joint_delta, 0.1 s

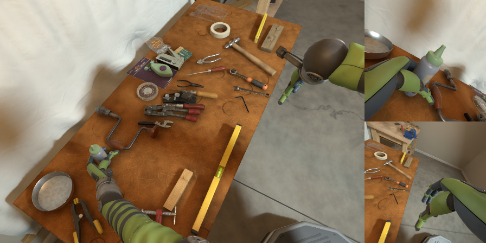R joints -71 69 -51 70 -3 65 98, 623 165 310, 6 11 -99, 53 -84 -6, 55, tips 16 6 146, 23 76 144, 6 76 144. L joints 58 73 12 47 100 28 -71, 735 774 31, 80 -38 -46, -43 -90 0, 32, tips 15 -15 147, 23 -66 144, 6 -59 144. Torso joints 519. Camera 285 574 862, 52 -12 -85, -27 -96 -3

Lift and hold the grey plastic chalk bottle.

R500500500500500500500499t500499500i500500500m500500500 L500501500499500500500468t503461498i497522491m500504495
